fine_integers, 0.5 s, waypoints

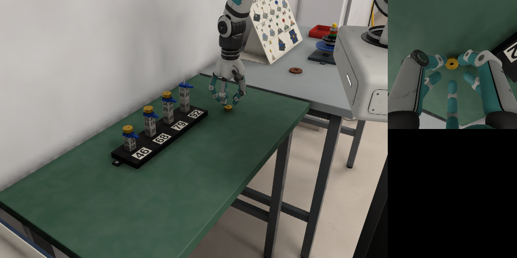R 431 -342 49, 1 0 -100, 86 -51 0, 42, tips 0 -28 147, 27 -9 147, 17 23 146, -17 24 146, -28 -9 146. Base. Camera 295 741 599, 20 -83 -53, -97 -22 -2
43121,-34220,4852,-27326,-15484,-110,4165,0,-2841,14687,2744,-926,14681,1738,2315,14633,-1697,2365,14646,-2758,-884,14639,0,0,0

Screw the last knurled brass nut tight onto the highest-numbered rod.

43085,-34256,1627,-27241,-15545,-41,4202,0,-2839,14692,2753,-950,14650,1768,2372,14603,-1694,2353,14649,-2817,-815,14621,-4,-10,1
